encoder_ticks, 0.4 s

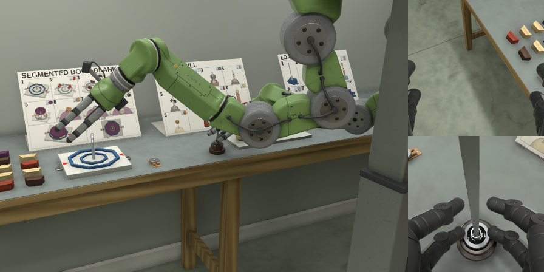R joints -19 -11 51 59 39 -63 78, 608 69 54, 56 52 -64, 68 -74 0, 23, tips 18 -20 147, 18 20 147, -18 21 146, -18 -21 146. L joints 53 -24 82 69 27 -95 121, 406 636 255, 43 61 -67, 82 -58 0, 126, tips 18 74 147, 18 -74 147, -18 -74 147, -18 74 147. Torso joints 703. Base. Camera -634 949 603, 78 -52 -34, -55 -83 2
1827,1917,2628,2723,2491,1337,2935,23,18,-20,147,18,20,147,-18,21,146,-18,-21,146,2646,1778,2982,2837,2354,964,3419,126,18,74,147,18,-74,147,-18,-74,147,-18,74,147,703,0,0,2048

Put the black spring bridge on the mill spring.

1855,1801,2686,2817,2496,1295,2960,41,18,-30,147,18,30,147,-18,29,147,-18,-29,146,2647,1777,2983,2838,2355,963,3419,126,18,74,147,18,-74,147,-18,-74,147,-18,74,147,703,0,0,2048
